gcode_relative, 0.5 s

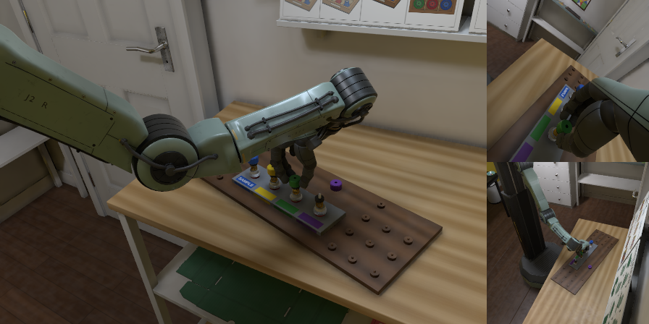R 629 -40 890, 0 0 -100, -18 98 0, 23, tips 19 34 149, 31 77 150, 8 76 150, -13 48 79. Base. Camera 142 -632 1473, 43 70 -57, 80 -58 -12

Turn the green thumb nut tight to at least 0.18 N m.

G91 G1 X-0.6 Y0.7 Z-0.5 A-0.2 B0.3 C-42.1 S3.8
M100 (thumb) 1.2 16.7 -4.7
M100 (index) -1.3 -7.3 -2.3
M100 (middle) -1.5 -7.8 -2.7
M100 (ring) 0.0 0.3 -5.7
